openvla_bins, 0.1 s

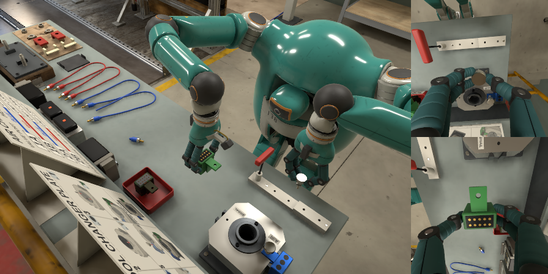R -4 59 821, -3 69 72, -67 52 -53, 46, tips 0 -31 145, 12 31 146, -12 31 146. L 237 100 754, -3 71 71, 64 56 -53, 16, tips 0 18 145, 12 -15 147, -12 -15 146. Base. Camera 803, 4 -70 -72

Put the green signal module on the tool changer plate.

135 140 115 128 128 128 62 128 128 128 128 128 128 128 128 128 128 128 128 128 128 128 2 128 128 128 128 128 128 128 128 128 128 128 128
